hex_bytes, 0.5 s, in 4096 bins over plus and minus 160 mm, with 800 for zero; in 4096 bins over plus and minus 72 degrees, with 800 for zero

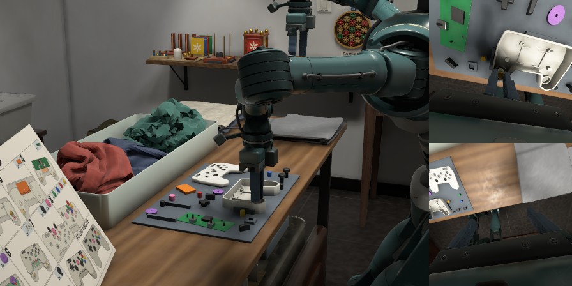R 238 252 1707, 0 100 0, 37 0 93, 110. L 94 507 1267, 2 100 0, 37 0 93, 13. Base. Camera 1381, 0 29 96, 100 1 0

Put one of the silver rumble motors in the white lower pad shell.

800800800800800800000803800808800800800BED800800800
